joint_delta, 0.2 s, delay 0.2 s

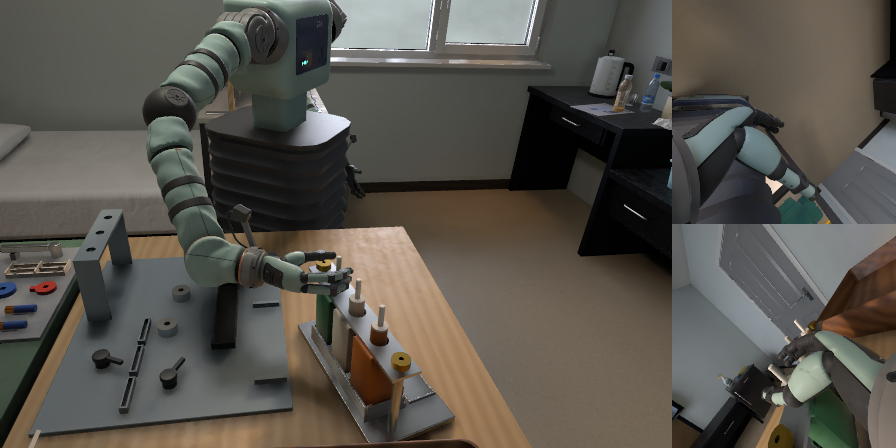R joints 3 75 -39 54 23 64 116, 409 -608 1056, 66 75 -1, 75 -66 -4, 43, tips 13 12 104, 20 68 105, 5 68 105. L joints -48 27 -19 104 98 -8 71, 145 240 812, 82 -57 -10, -7 -27 96, 81, tips 13 10 103, 18 -89 104, 3 -90 105. Torso joints 395. Base. Camera 641 -1196 1469, -33 82 -47, 92 40 4

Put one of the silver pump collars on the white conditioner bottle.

R497503502505503498500503t500498500i500501500m500501500 B500500500
